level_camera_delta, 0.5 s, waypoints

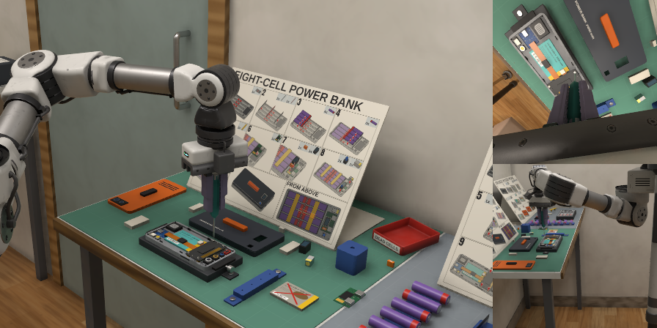R -43 508 1041, 0 100 0, 86 0 50, 14. Base. Camera 1466, 1 38 92, 100 -3 0

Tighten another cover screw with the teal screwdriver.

R499499499500362500486 B500500500
